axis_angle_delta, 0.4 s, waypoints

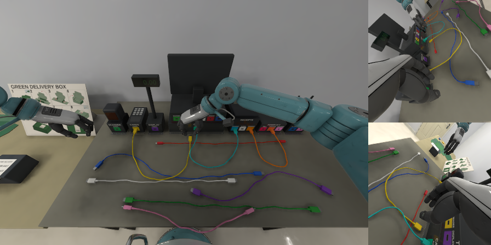R 473 -27 127, 4 0 -100, 6 100 0, 22, tips 15 28 125, 21 66 126, 4 66 125. L 445 391 153, 9 4 -99, -35 94 0, 28, tips 15 -25 124, 21 -69 126, 4 -68 126. Base. Head 0 46. Camera 149 -2 518, 70 0 -72, 0 -100 0

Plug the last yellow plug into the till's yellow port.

right position: -0.2 0.1 0.1; rotation: -0.68 -0.73 0.10 0.1; gripper: 2.2; thumb: 0.0 0.0 0.0; index: 0.0 0.0 -0.1; middle: 0.0 0.0 0.0
left position: -0.1 0.1 0.0; rotation: -0.68 -0.73 0.05 0.1; gripper: 2.8; thumb: 0.0 -0.1 0.0; index: 0.0 0.1 0.0; middle: 0.0 0.1 0.0
base: 1.3 -0.8 0.1
head: 0.1 0.0
